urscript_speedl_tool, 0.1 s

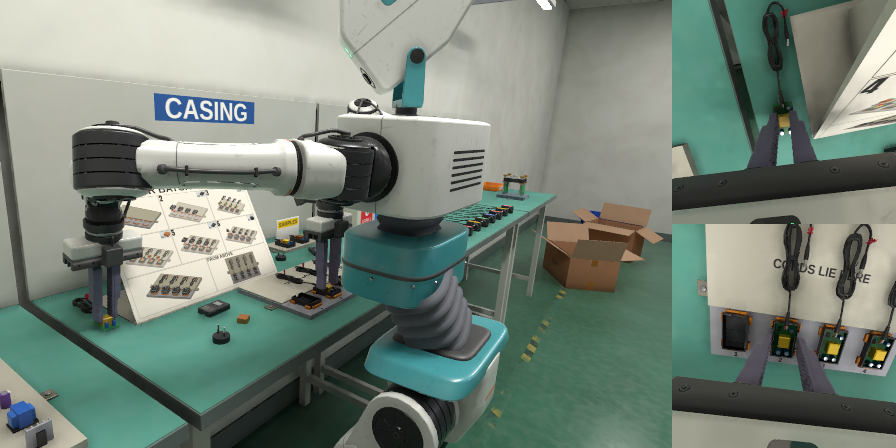R -2 381 1000, 0 100 0, 58 0 82, 39. L -450 397 803, -11 99 9, 64 0 77, 17. Base. Camera 1227, 1 23 97, 100 -5 0

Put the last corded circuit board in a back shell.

speedl(in_tool([0.028, 0.071, -0.162, 0.00, 0.00, -0.47]), a=5) # right
rq_move(177) # right
speedl(in_tool([0.023, -0.001, -0.168, 0.00, 0.00, 0.00]), a=5) # left
rq_move(231) # left
set_base([0.000, 0.000, 0.00])
